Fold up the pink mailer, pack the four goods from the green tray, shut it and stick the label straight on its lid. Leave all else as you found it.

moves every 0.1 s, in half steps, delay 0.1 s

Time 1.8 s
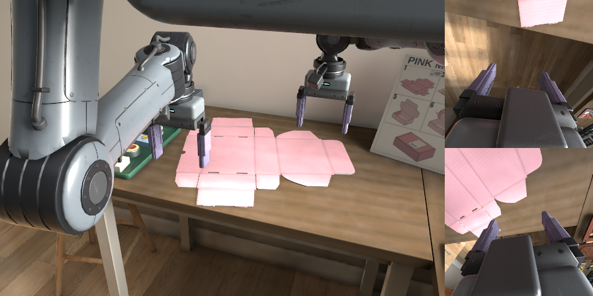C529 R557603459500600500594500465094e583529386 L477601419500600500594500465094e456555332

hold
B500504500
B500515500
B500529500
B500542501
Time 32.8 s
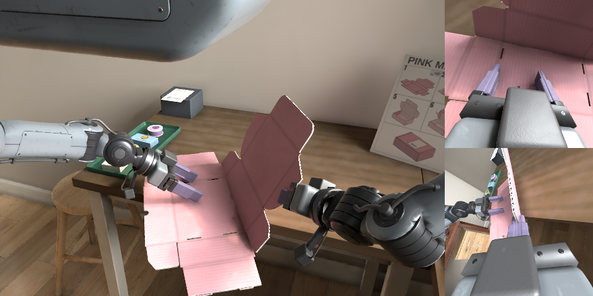C529 R528616408465544582587547512002e603531339 L482640453578561516520500402076e399567380

R459482491512492456500e477532511
R448484491512494450500e461548511
R442486489511498448500e443566497
R440492490511498448500e426576475
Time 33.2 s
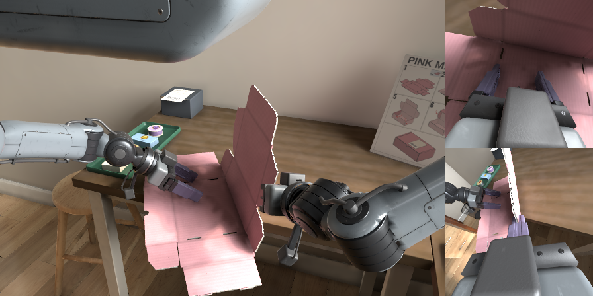C529 R519613406478548585597514518002e598538342 L482640453578561516520500402076e399567380

R440498490511498446500e412580461
R440504490511500446500e397578453
R438510488511500448500e386570448
R438516490509500446500e380558449
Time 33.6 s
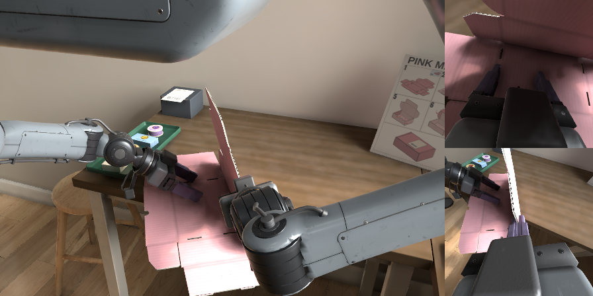C529 R506612404497546589595473517002e579555334 L482640453578561516520500402076e399567380

R440522490509500446500e377546451
R442530489509500446500e375534454
R446534491509500448500e376524460
R457530493507500457500e395512469
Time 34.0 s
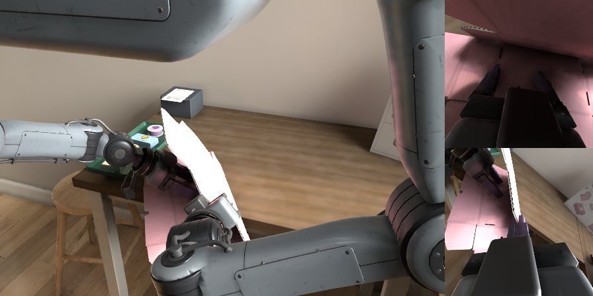C529 R494618402514536592576437513002e553565323 L482640453578561516520500402076e399567380

R469522494502500469500e424504476
R490508497499498492500e477496475
R512492502494498517500e528490468
R531478506492500535500e565480457
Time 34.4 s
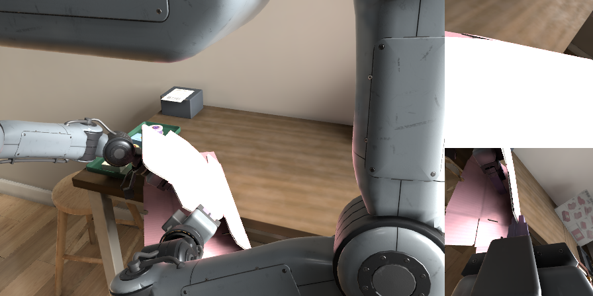C529 R489621401519531593565425512002e537566317 L481640453578561516520500402076e399567380

R545472508492500545500e583474453
R552472509491500552500e599468467
R556476509491500552500
R558482511491500552500
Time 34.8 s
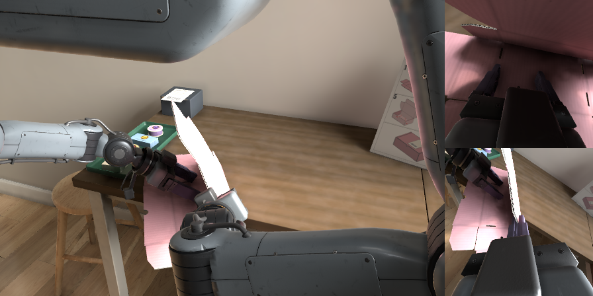C529 R499614403505543590588456516002e554561309 L482640453578561516520500402076e399567380

R558488511491498552500
R558494511491498552500
R556498509491500552500
R545502508493500541500
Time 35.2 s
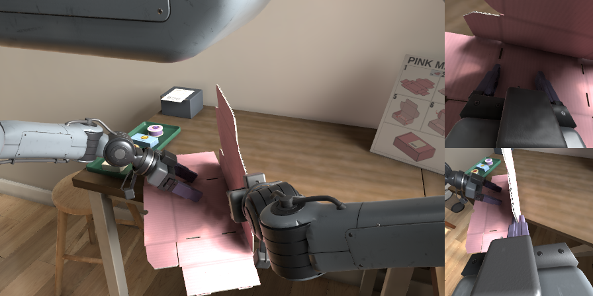C529 R511612405486548586598495519002e577550309 L482640453578561516520500402076e399567380

R533502506496500529528
R518502502498500514500
hold
hold
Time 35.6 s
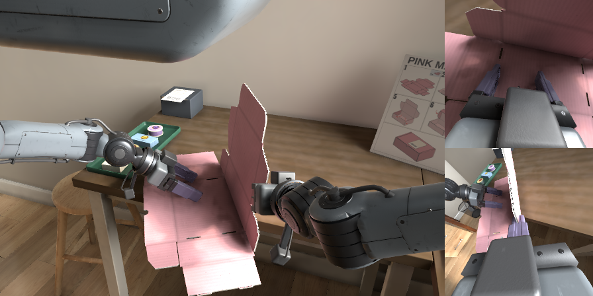C529 R517612406477548585597514519002e588543310 L482640453578561516520500402076e399567380

hold
hold
hold
hold
hold
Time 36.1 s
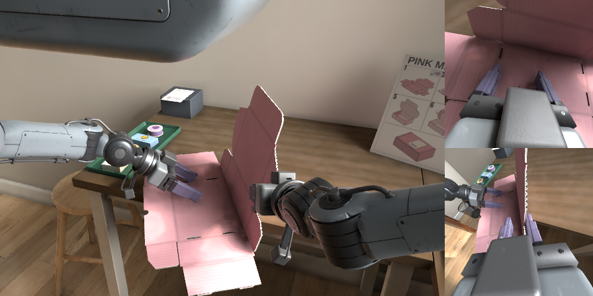C529 R517612406477548585597514519030e588543310 L482640453578561516520500402076e399567380

hold
R500500500
R499496506
R498492514
R495488525498500500500
R494486535
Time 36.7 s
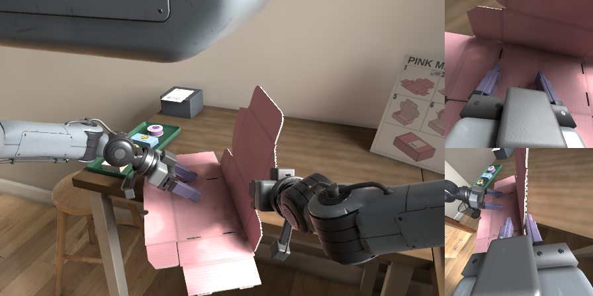C529 R517611408477548585597514518030e588543311 L482640453578561516520500402076e399567380

R495482541498500500500
R495482539
R495486527498500500500
R496492517498500500470
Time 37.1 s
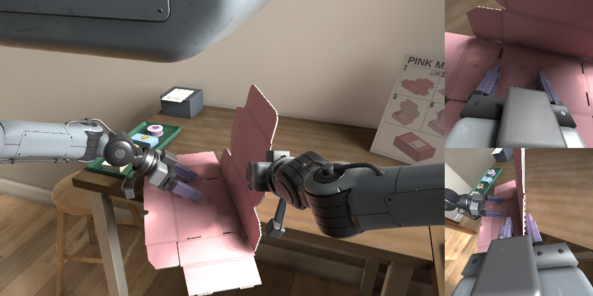C529 R516607417477549584597514518030e587545315 L482640453578561516520500402076e399567380

R499496508
hold
hold
hold
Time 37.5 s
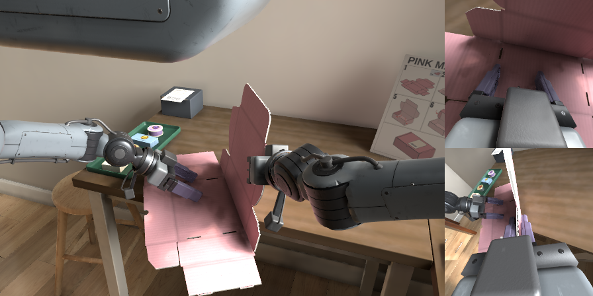C529 R516606419477549584597514518007e587545316 L482640453578561516520500402076e399567380

hold
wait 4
L497496494
R500500500500498498500 L497482494499498504480e500500484
R507500505499490496500 L503476496497492504500
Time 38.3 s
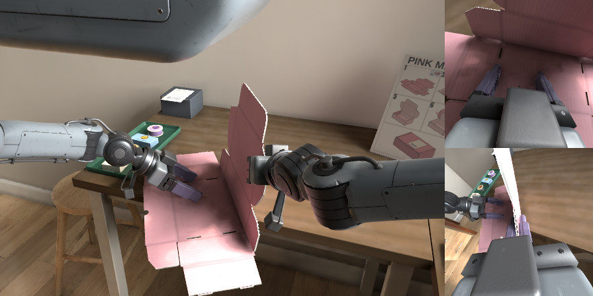C529 R516606419477549584597514518006e587545316 L481640452577561516520500402076e399567380

R518500512501482496500 L507484495493486509500
R529500520503472494500 L513486490488478514500
R532500526503464492500 L514486486484470518500
R534500530501462492500e550454542 L514488484484466520500
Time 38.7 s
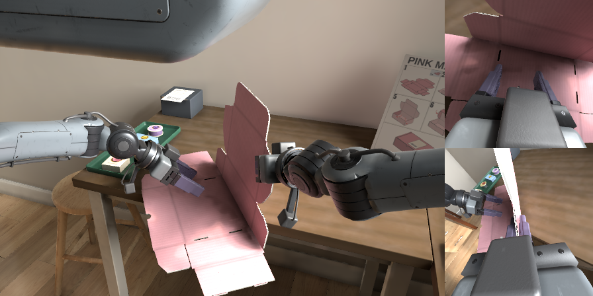C529 R519606421468549581595511531006e593541319 L482636451571567520530496405062e401567373

R534500532501462494500 L514492486484466520500
R533500534503460494500 L517496488484466520500
R531500534503460494500 L517498490484466520500
R529502537503462494500 L517500490484466520500
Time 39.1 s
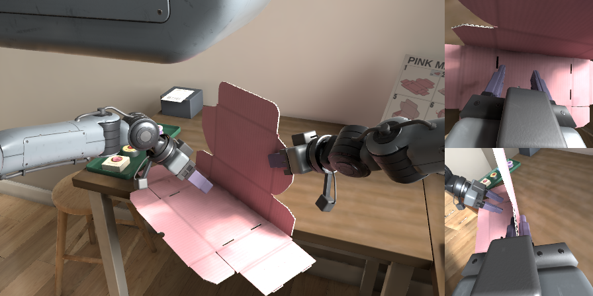C529 R526606428448549570582506557006e602532328 L486634448554580527555491417056e408567362

R525502539503462494500 L517504490484466520500
R520500542503462496500 L519508491482466518500
R518500542505462495500 L520510495482466520500
R516500542507462495500 L518510498484466520500
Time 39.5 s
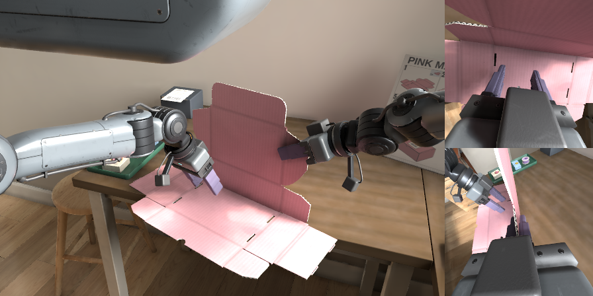C529 R531606436431550553562502578006e604530340 L490635445534590527575491435056e414567362

R514500543505464495500 L516514498484466520500
R509500537506472497500 L514516498484468518500
R505500526504480498500 L514516502486472516500
R502500512502488498500 L508516499491484511500
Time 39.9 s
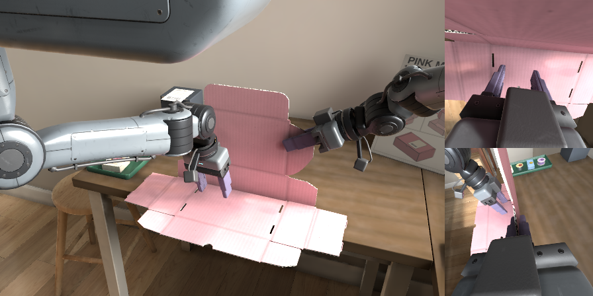C529 R534606445421550536540498592006e602530356 L494638445514596522590496457056e420569375

L502516500497494504500
L500524498
L500530498
L502518500
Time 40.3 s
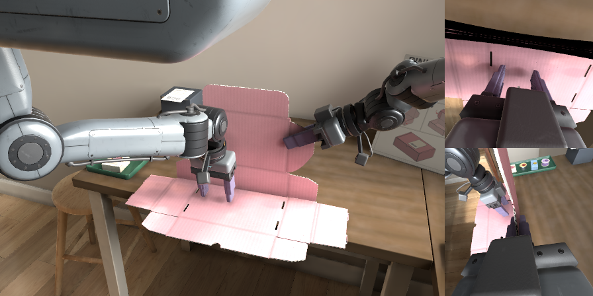C529 R535606447419550532535497594006e601529360 L495642445508598519593499464056e424569379

L500516500500500500500
hold
hold
R500500500500500500524
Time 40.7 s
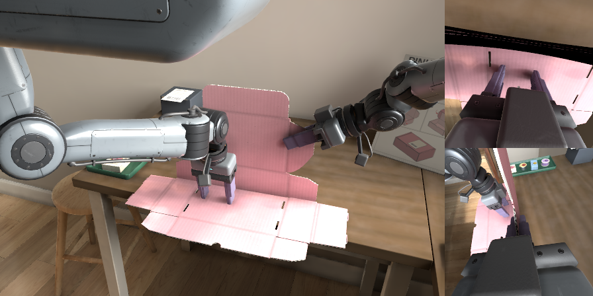C529 R535606447419550532535497594006e601529360 L495643445507598518594500465056e425569379

hold
hold
hold
hold
R502500498
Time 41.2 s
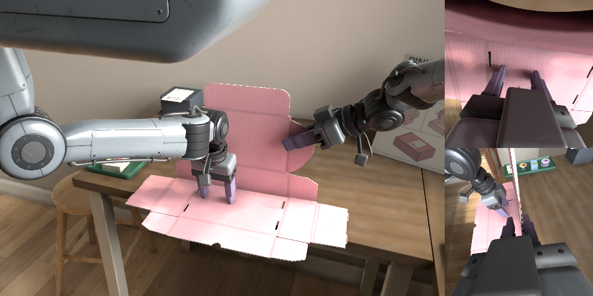C529 R535606447419550532535497593022e601529360 L495643445507598518594500465056e425569379

R510496497500500498500
R526488497
R546474496502500498500
R564464496503500496500
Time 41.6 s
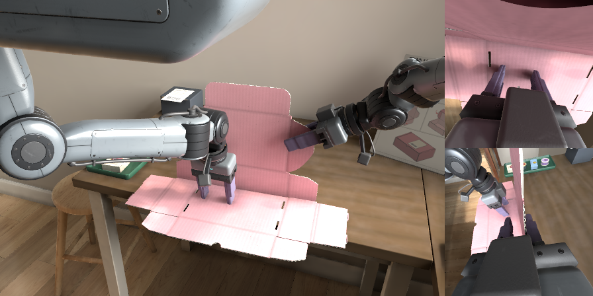C529 R537605447420550532535497593030e602528359 L495643445507598518594500465056e425569379

R569460489503504494500
R562462480503508492500
R541476458502520486500e532460423
R512492434503538477500e530458387
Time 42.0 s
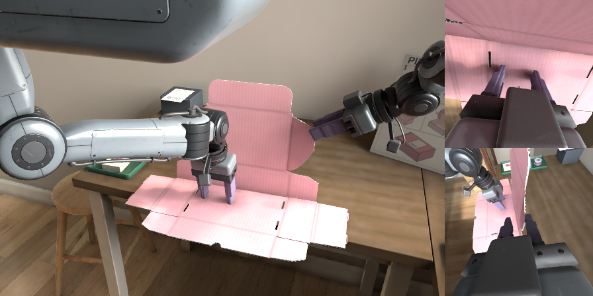C529 R551597444423553536538493592030e608521352 L495643445507598518594500465056e425569379

R483510415504546471470
R459526419506544471500
R446542422508536471500
R438556425508530471500
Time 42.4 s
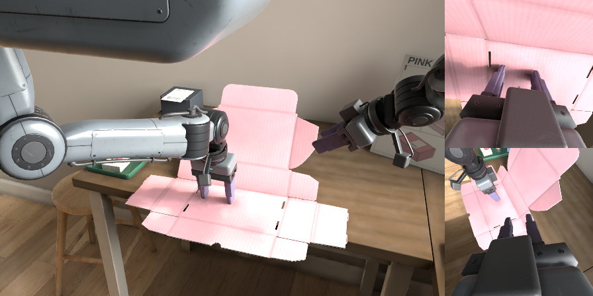C529 R548598428450565557561480577030e612514330 L495643445507598518594500465056e425569379

R432564428506526471500
R428566429506526469500
R430568426506526469500
R430568424504526469500e394624477
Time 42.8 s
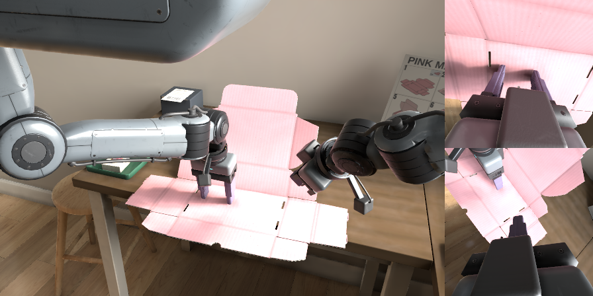C529 R534611412478569569569461561000e604528323 L495643445507598518594500465056e425569379

R430570430504524469500
R428574441507522473500
R426580455509520477500
R422586476512516482500
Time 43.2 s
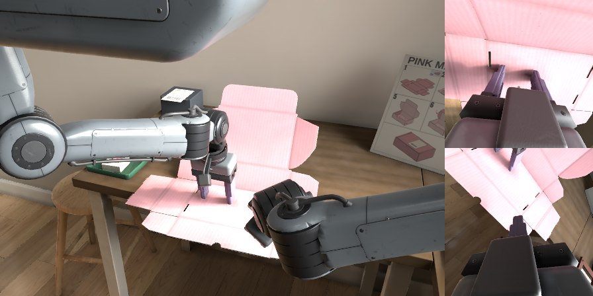C529 R518627397505569572569445547000e579553318 L495643445507598518594500465056e425568379

R430582491513512490500
R445564497509510495500
R466540498506506497500
R486516500
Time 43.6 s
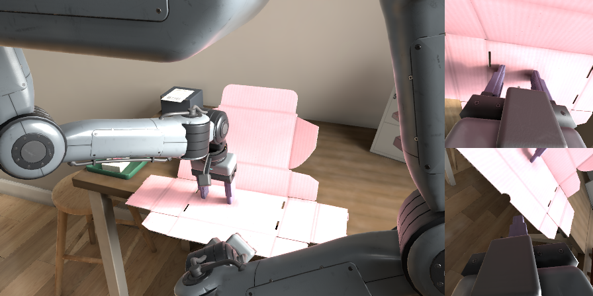C529 R503644394519562576568436535000e550565318 L495643445507598518594500465056e425568379

hold
R502500500
hold
R502506502500498498500
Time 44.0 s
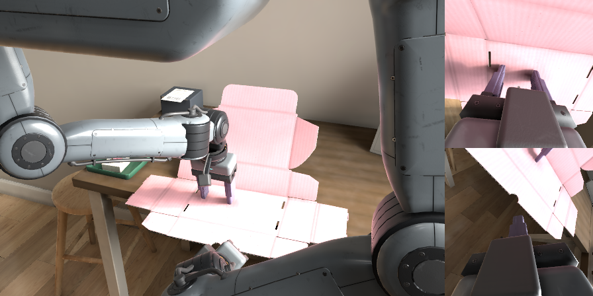C529 R501646394520561577569435534000e546565318 L495643445507598518594500465056e425568379

R506520503502496498500e500504512
R514530512506496499500e498504518
R519536524508494497500e495506523
R520528532
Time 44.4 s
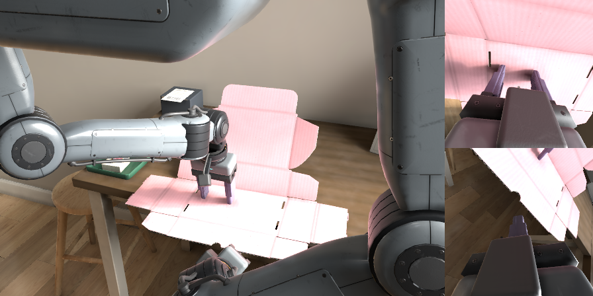C529 R503650395519559579567434534000e546566320 L495643445507598518594500465056e425568379

R519502534502498500500
R513474525
R505454507
R500444500
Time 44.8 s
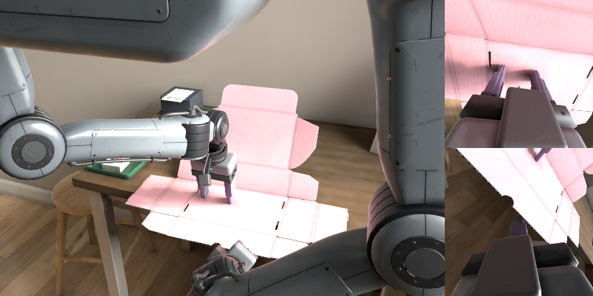C529 R506650402518557581566432533000e548566324 L495643445507598518594500465056e425569379

R502440504
R506442513
R509446525e526494511
R513452537
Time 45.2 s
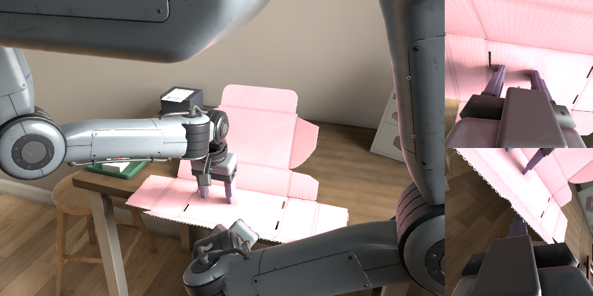C529 R507639403517558580566433534000e555565322 L495642445507598518594500465056e425569379

R514462547
R517474550
R517488556
R517500556
